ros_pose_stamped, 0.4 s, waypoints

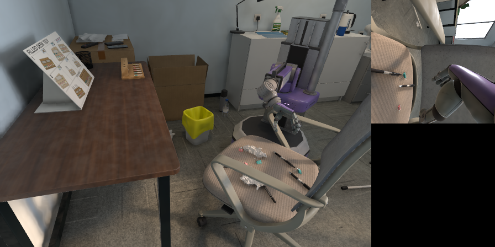R 598 291 655, 62 42 -66, -52 85 5, 71, tips 15 5 122, 21 91 123, 4 91 123, -12 91 120, -28 92 103. Base. Camera 1574 589 1229, -60 -61 -52, -72 69 3
pose: {position: {x: 0.5978, y: 0.2912, z: 0.6548}, orientation: {x: -0.238, y: 0.881, z: 0.135, w: 0.387}}
gripper: {position: 0.0709}
thumb: {thumb_x: 0.0149, thumb_y: 0.0046, thumb_z: 0.1222}
index: {index_x: 0.0212, index_y: 0.0905, index_z: 0.1225}
middle: {middle_x: 0.0040, middle_y: 0.0906, middle_z: 0.1229}
ring: {ring_x: -0.0125, ring_y: 0.0910, ring_z: 0.1197}
little: {little_x: -0.0283, little_y: 0.0916, little_z: 0.1034}
base: {forward: 0.0000, left: 0.0000, turn_left: 0.000}

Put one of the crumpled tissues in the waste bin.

pose: {position: {x: 0.6299, y: 0.2150, z: 0.5744}, orientation: {x: -0.450, y: 0.822, z: 0.157, w: 0.312}}
gripper: {position: 0.0713}
thumb: {thumb_x: 0.0150, thumb_y: 0.0050, thumb_z: 0.1221}
index: {index_x: 0.0212, index_y: 0.0903, index_z: 0.1227}
middle: {middle_x: 0.0040, middle_y: 0.0903, middle_z: 0.1229}
ring: {ring_x: -0.0125, ring_y: 0.0908, ring_z: 0.1197}
little: {little_x: -0.0283, little_y: 0.0924, little_z: 0.1031}
